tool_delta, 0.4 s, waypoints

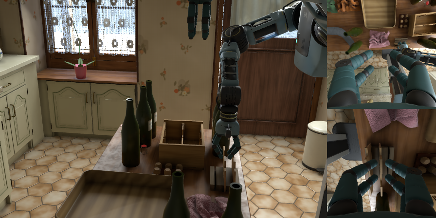R 233 578 1132, 0 100 0, -99 0 13, 14, tips 19 -15 131, 19 15 131, -19 15 131, -19 -15 131. L 99 126 970, 0 100 0, 18 0 98, 33, tips 19 24 131, 19 -24 131, -19 -24 131, -19 24 131. Base. Camera 724, 0 34 94, 100 -1 0

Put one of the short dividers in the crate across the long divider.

R498500525500500499501t500500500i500499500m500499500r500501500 L500500500500500500501t500500500i500500500m500500500r500500500 B500500500
